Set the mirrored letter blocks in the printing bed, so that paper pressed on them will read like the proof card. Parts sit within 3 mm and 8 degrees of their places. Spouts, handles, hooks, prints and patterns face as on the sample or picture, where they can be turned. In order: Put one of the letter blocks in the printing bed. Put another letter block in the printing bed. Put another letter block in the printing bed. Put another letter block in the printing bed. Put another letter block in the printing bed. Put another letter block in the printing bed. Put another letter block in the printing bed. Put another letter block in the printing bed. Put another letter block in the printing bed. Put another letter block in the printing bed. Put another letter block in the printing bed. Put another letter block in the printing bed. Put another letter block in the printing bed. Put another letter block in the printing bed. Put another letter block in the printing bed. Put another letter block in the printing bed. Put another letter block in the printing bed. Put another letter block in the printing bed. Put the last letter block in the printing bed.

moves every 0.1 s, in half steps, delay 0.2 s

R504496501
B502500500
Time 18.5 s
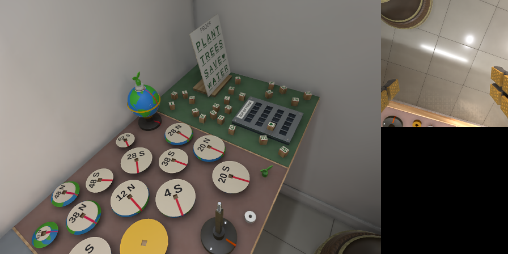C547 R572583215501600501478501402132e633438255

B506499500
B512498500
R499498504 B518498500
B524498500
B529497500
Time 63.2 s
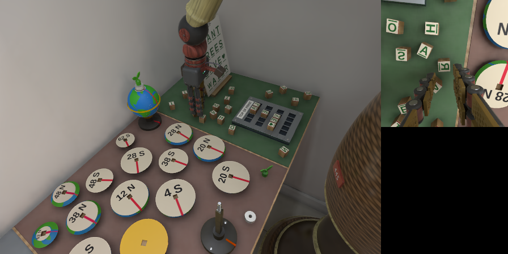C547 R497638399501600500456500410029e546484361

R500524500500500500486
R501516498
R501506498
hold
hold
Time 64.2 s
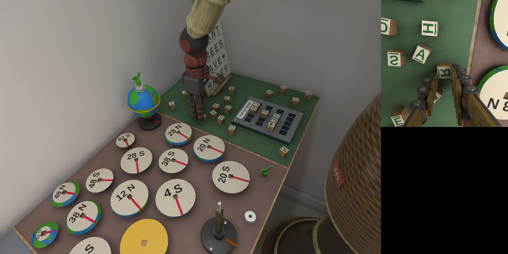C547 R497645399501600500456500410021e544489362

hold
hold
R503476499
R505456498499502502500
R515444499499510502500
R535448498498524499500
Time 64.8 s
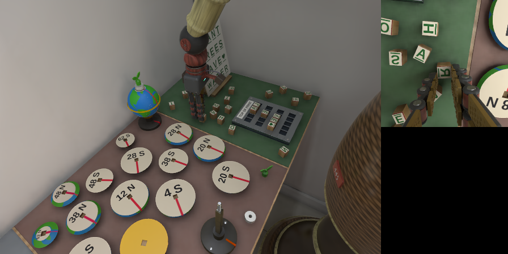C547 R497639399500600500455500411021e546485361

R561456503498546499500
R586466504500566500500
R607480505501580498500
R613488506501586498500
R615494506499588497500
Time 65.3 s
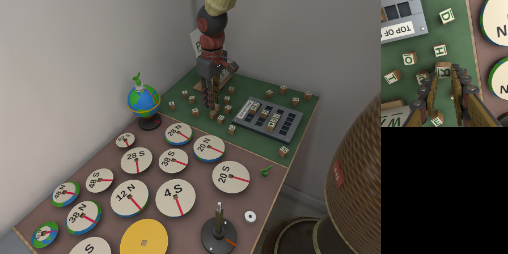C547 R514631400499600500420499440021e557473362

R613496506499588497500
R613498506501586498500
R613502506501586498500
R609504506501584498500
R600508505499576497500
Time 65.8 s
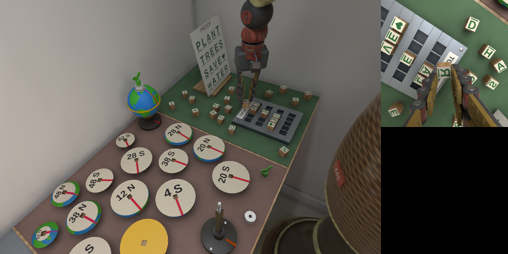C547 R544631402500600500401500515021e572467366

R573512504501556498500
R547512500501536498500
R520508499501516498500
R507502498
R501498498500500500500
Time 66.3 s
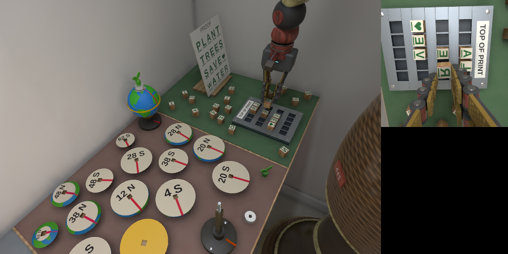C547 R561634403500600499417501556021e580468370

hold
hold
R503508499
R503522499
R501526498
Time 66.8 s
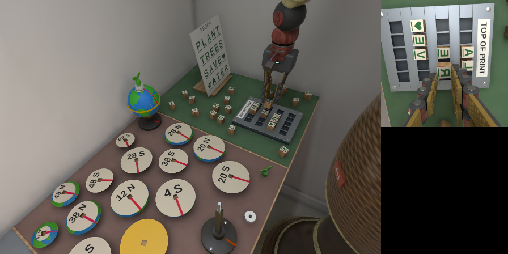C547 R561635403500600499418501557021e580468370

R500522500
R501518498
R501514496500500500510
R501508496500500500507
R503506499
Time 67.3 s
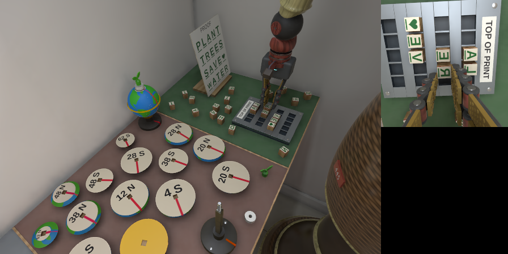C547 R561642403501600499417501556021e578474373

hold
hold
R501496496
hold
hold
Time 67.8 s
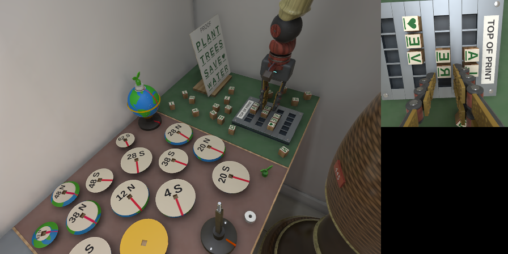C547 R561643403501600499417501556028e578475374

hold
R501480498
R498464499
R486460503502498501500
R468470505502494501500
R432478516503490499500
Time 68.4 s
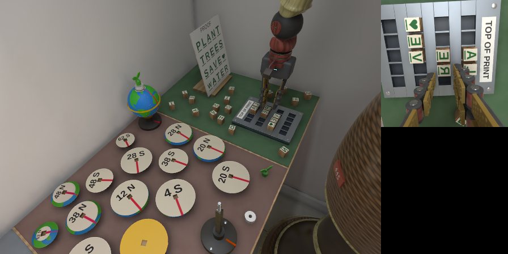C547 R560638403500600499417501556028e579471371

R403486526503486497500
R382490531503482497500
R375494533505480498500
R375494533504480500500
R376494531506482500500
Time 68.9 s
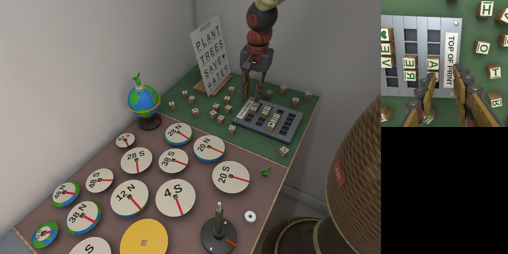C547 R534635410503600502410502544028e565474369

R376494531506482500500
R376498531506480500500
R380502530506480502500
R392504528506482502500
R422506520504488501500
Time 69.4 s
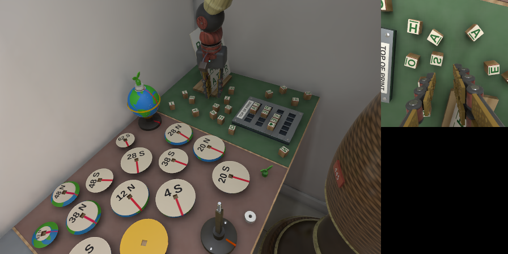C547 R501635419504600507404501528028e549485368

R451506512504492501500
R482502504
R496498499
hold
hold
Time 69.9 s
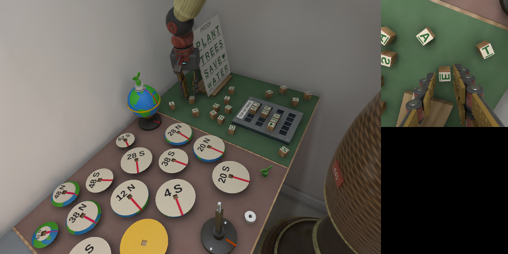C547 R489637422503599510402501522028e543492368

R503512499
R503526499
R503532497
R501526498500500500486
R501516496
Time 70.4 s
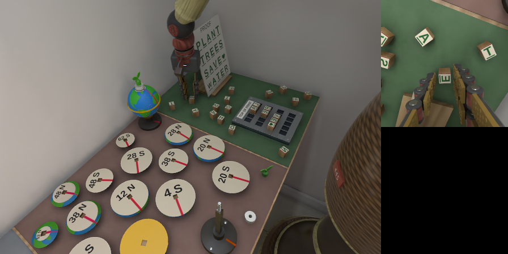C547 R489642423503599510402501522028e542496369

R503506497
hold
hold
R501496498
hold
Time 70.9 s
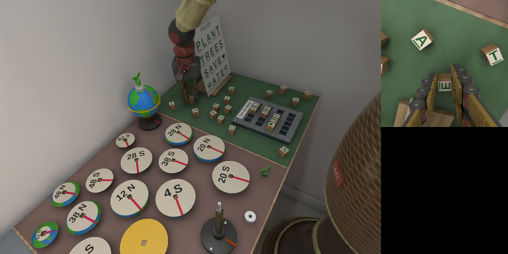C547 R489645422503599510402501522022e542498370

R501496498500500500492
hold
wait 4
R503494497
hold
hold
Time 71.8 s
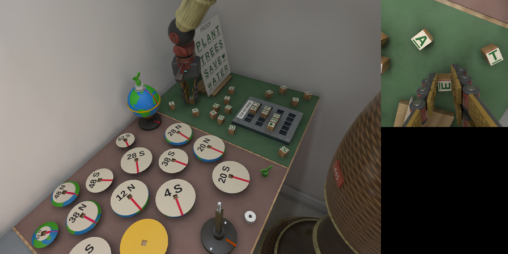C547 R489645423503600510402501522021e542498370

hold
R501476498
R503456497
R514442490500502500500
R534446478500506500500
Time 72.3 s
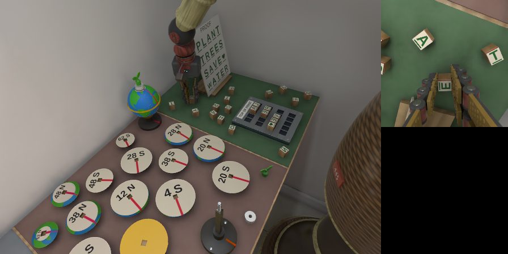C547 R489640423503599510402500522021e543494369

R559454466500512500500
R584466452500516500500
R603480442498518499500
R608488438499518497500
R611494437499518497500
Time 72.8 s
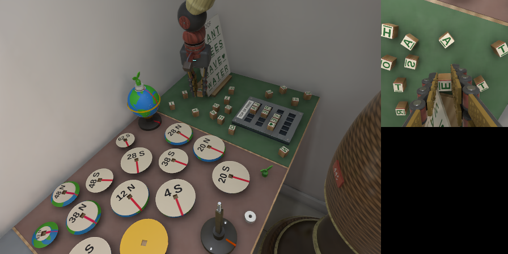C547 R506631413503599510405499532021e552478364

R611498437499520497500
R610500438498520499500
R608502438500520500500
R606504439501518498500
R595508444499516497500
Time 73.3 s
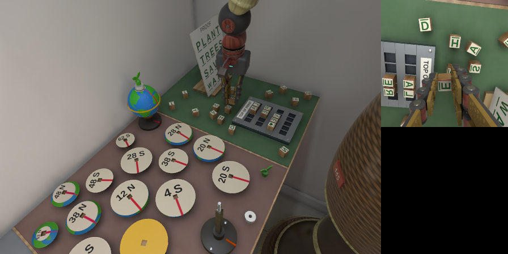C547 R534631397504600509412499548021e565468358

R571512458499512497500
R544512474499508497500
R519506488
hold
R503498499
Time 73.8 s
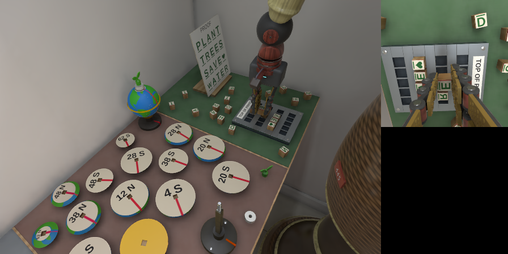C547 R550634388506599508417501556021e571467356

hold
hold
hold
R501510498
R501524498
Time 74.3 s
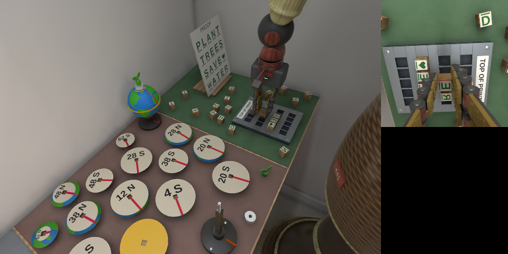C547 R551634388507599508417501556021e571467356

R503528499
R500522500
R501516496
R501514496502500501510
R501508498502500501507
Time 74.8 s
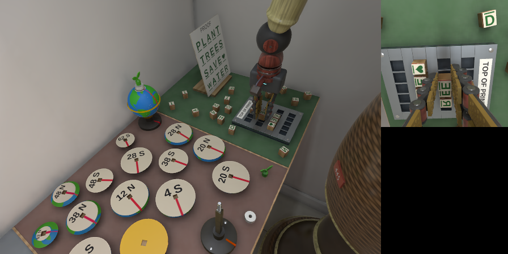C547 R551641388507599507417501556021e569473358

R503506497
hold
hold
hold
hold
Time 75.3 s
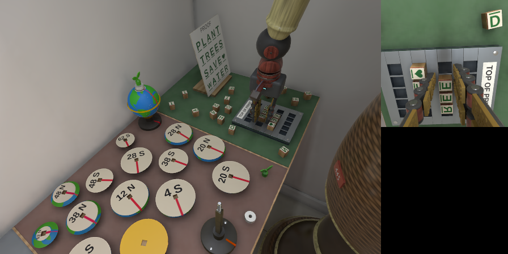C547 R551643388507599508417501556028e569474358

R501498498
hold
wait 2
R501478498
R500462500
R487460506499500502500
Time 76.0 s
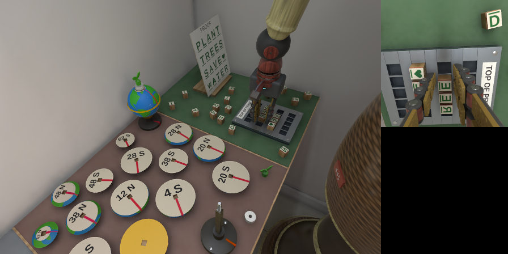C547 R551642388507599508417501556028e569473358

R474472512497500501500
R442480530495500502500
R416486543495498502500
R397490554494498504500
R394494555493498506500
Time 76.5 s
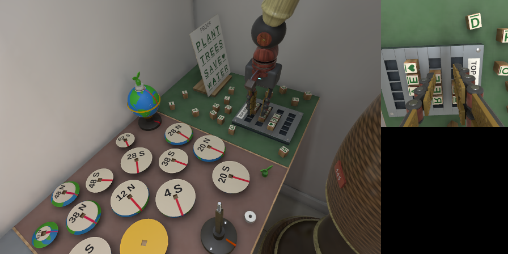C547 R542635392505600506417501556028e565470360

R397498554493500506500
R407502549493500506500
R431506536
R458508521499498504500
R482502508
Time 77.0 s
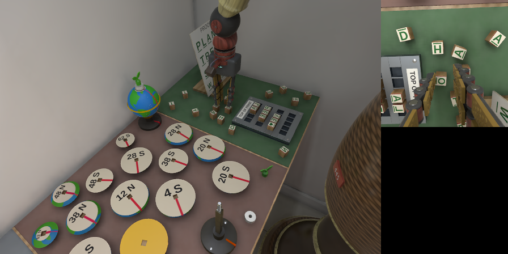C547 R515636407502600500417502555028e555479367

hold
R503496497
hold
hold
hold
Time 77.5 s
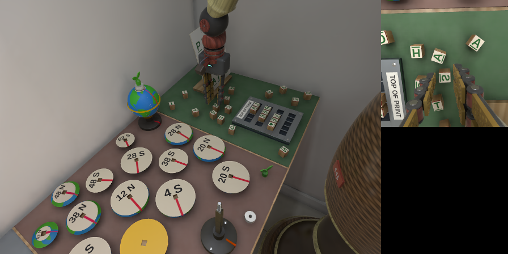C547 R512637409501600500416501555028e554481368

R501498498
hold
hold
hold
R503512499
R503526499500502500500
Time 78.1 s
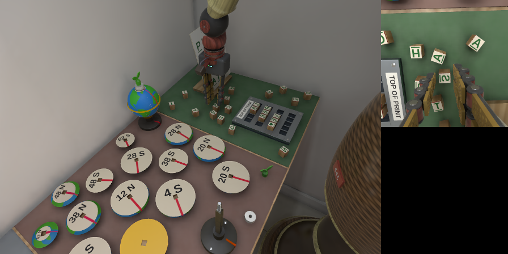C547 R511637409501600500416501555028e554481368

R503532497
R500526500502500501486
R501516498
R501506496
hold
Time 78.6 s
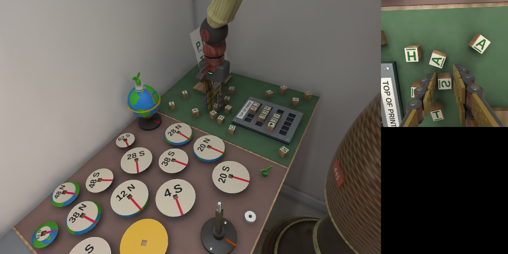C547 R512644409501600500417501555028e552486369

hold
hold
hold
hold
R501496498500500500492
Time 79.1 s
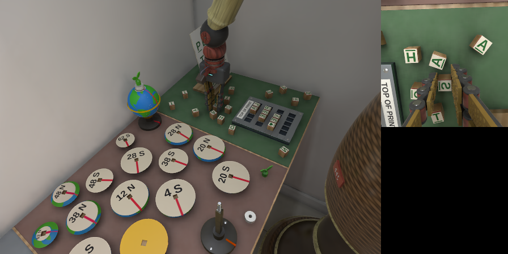C547 R512645409501600500417501555021e552487369

hold
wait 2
R503476499
R505456498
R514442490
R530446477
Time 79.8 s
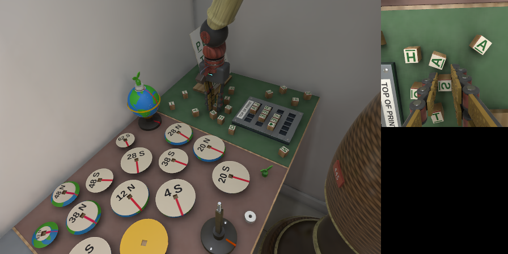C547 R512641409501600500417500555021e553483368

R556456459
R578468444498502499500
R595482433
R598492430
R598502430
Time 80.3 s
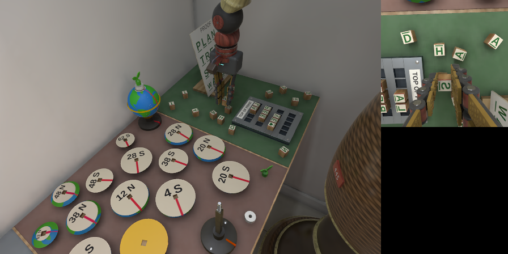C547 R525631400500600500417500556021e563470362

R590508435500502500500
R567512450
R542512468
R517506487
R507502494
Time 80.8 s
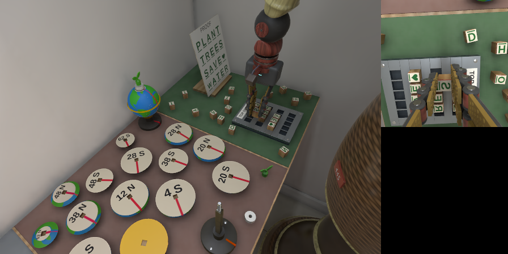C547 R546633384499600500418499557021e570466359

hold
hold
hold
hold
R503510499501498498500
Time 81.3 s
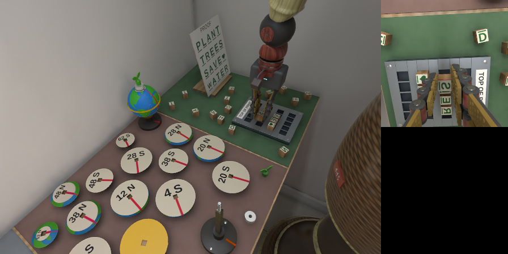C547 R547634383500600500418500557021e570466359

R500522500499498497500
R501526498499498497500
R501522498
R503518497
R503514497502500501510
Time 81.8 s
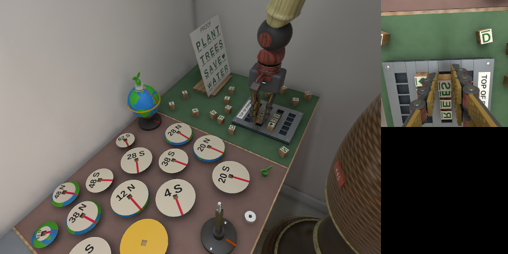C547 R547639384502600499417502556021e567470361

R501508498502500501507
R501506498
hold
Re505508498
hold
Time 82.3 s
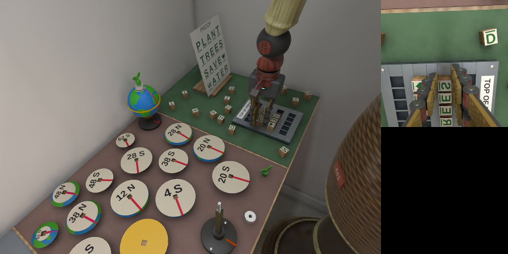C547 R547643383502600500417501555022e566473362

hold
hold
hold
R501480498
R499464497
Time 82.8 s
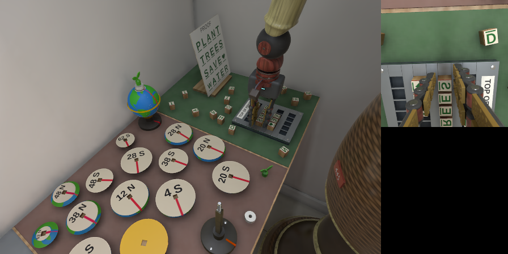C547 R547643384502600500417502556028e567473362

R484460503500504500500
R466470506500508500500
R431480519501516498500
R401484532503524499500
R387490541503530499500
